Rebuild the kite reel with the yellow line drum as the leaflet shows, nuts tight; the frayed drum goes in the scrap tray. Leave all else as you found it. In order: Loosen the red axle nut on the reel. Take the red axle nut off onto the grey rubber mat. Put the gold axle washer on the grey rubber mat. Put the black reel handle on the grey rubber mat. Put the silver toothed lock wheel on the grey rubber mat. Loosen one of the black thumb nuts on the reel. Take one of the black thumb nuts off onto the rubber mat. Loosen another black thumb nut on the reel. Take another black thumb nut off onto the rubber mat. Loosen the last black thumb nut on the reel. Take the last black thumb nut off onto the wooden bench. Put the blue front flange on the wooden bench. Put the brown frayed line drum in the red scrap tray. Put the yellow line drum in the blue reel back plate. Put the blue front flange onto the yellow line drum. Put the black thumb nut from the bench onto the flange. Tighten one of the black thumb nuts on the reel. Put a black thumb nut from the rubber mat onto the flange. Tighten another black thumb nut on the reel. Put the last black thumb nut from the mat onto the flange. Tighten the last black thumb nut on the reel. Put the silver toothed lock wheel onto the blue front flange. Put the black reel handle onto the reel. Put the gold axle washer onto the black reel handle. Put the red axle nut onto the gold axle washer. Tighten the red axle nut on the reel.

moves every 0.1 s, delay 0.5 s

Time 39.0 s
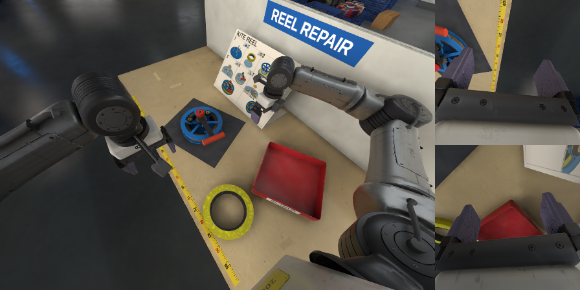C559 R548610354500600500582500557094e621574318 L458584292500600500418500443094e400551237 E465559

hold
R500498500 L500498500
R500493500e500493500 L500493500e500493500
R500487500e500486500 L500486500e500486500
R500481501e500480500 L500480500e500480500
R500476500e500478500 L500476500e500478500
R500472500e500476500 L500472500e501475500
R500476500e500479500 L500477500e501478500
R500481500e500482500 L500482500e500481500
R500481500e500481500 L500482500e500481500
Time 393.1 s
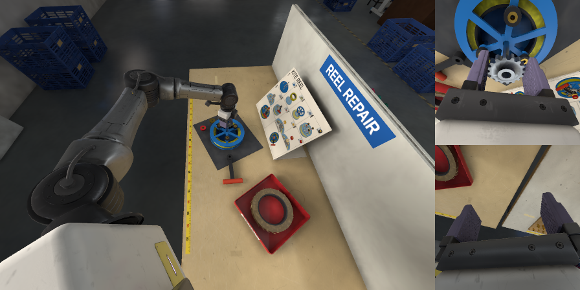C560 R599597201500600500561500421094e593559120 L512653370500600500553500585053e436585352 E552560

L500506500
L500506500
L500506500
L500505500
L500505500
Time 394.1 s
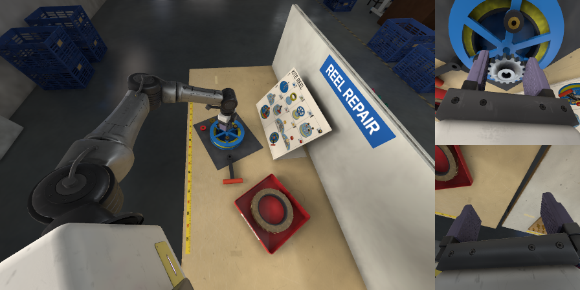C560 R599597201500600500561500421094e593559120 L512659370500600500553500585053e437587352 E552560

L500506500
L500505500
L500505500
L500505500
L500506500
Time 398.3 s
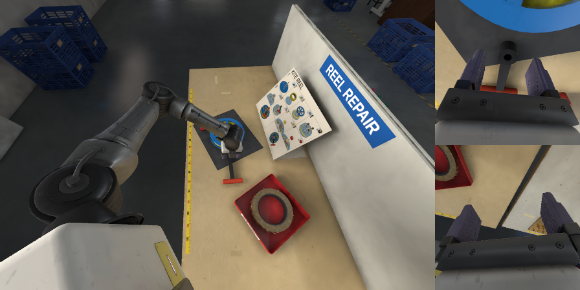C560 R599597201500600500561500421094e593559120 L517673331500600500600500508064e444594350 E552560

L500520499
L501512500
hold
hold
hold
hold
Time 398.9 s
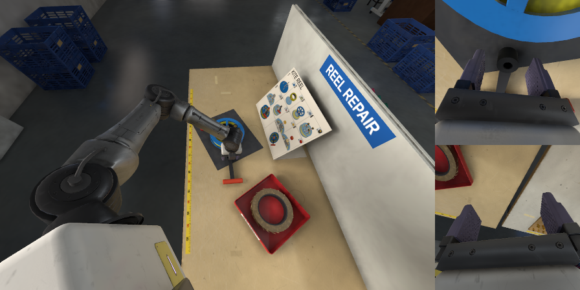C560 R599597200500600500561500421094e593559120 L517680331499600500600501508059e446598349 E552560

hold
L500500500500500500460
L500500500500500500460
L500500500500500500460
hold
L500500500500500500460
L500500500500500500467
hold
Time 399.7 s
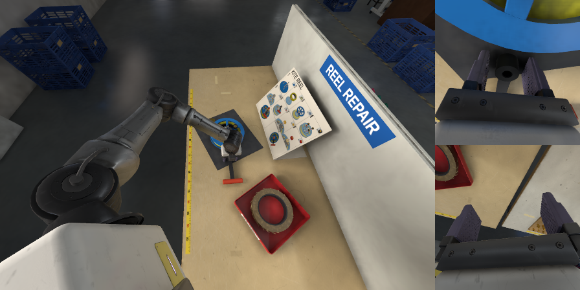C560 R599597201500600500561500421094e593559120 L517682331500600500600500508051e446599348 E552560

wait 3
L500489500
L499477502
L499467512499501499500
L498464523499502500500e489477507
L498465535500503500500
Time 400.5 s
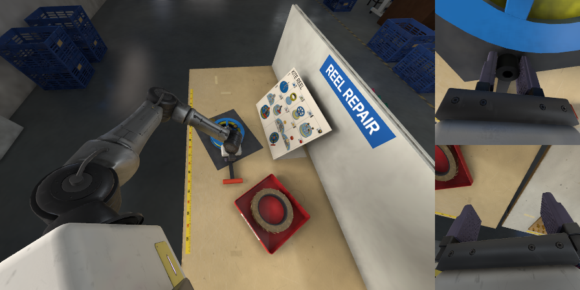C560 R599597201500600500561500421094e593559120 L517682331500600500600500508031e446599348 E552560

L497469542500504500500
L496472544500504500500
L497472544500504500500
L497475544500504500500
L497480542500503500500
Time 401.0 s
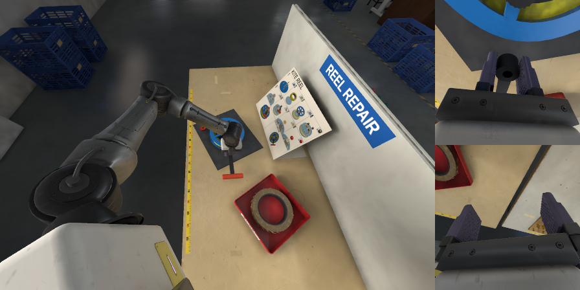C560 R599597201500600500561500421094e593559120 L517668338500600500600500506031e441590351 E552560

L497490534500502500500
L498499524500502500500
L499502512
hold
hold
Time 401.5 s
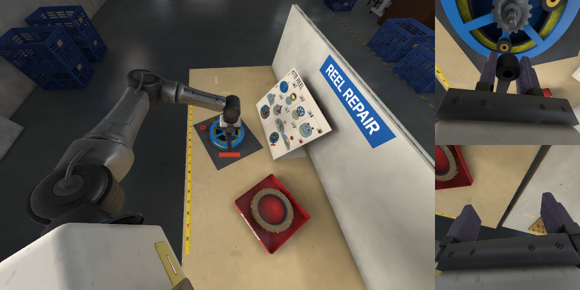C560 R599597201500600500561500421094e593559120 L515654361500600500600500498031e437583353 E552560

hold
L500501500
L500503500
L500505500
L500506499
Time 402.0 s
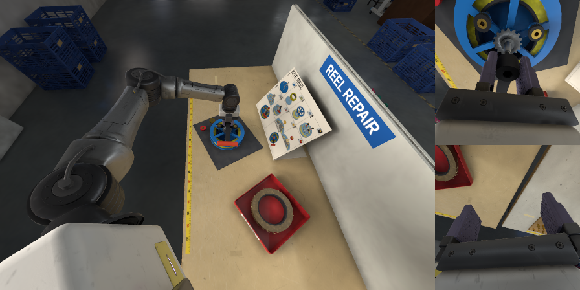C560 R599597201500600500561500421094e593559120 L514653369500600500600500496031e438583353 E552560

L500506499
L501506500
L501505500
L500505500
L500506500
L500506500
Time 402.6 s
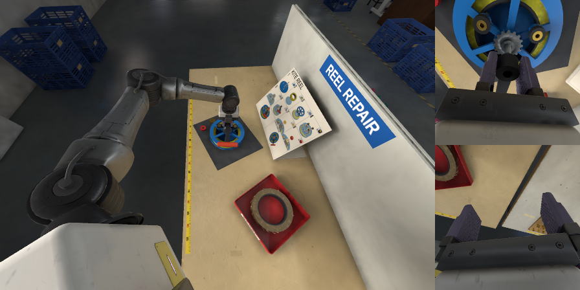C560 R599597201500600500561500421094e593559120 L514655369500600500600500496031e438584352 E552560

L500506500
L500505500
L500505500
L500505500e502500500
L500506500e502500500
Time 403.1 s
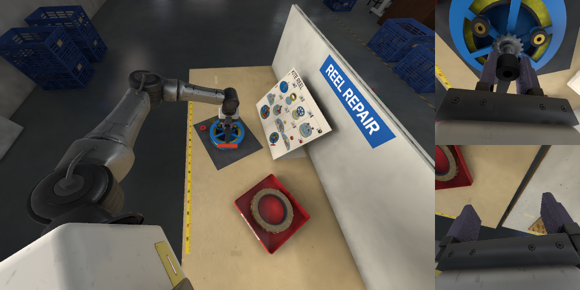C560 R599597201500600500561500421094e593559120 L514658369500600500600500496031e439586352 E552560

L500506500e502500500
L500506500
L500505500
L500505500
L500506500
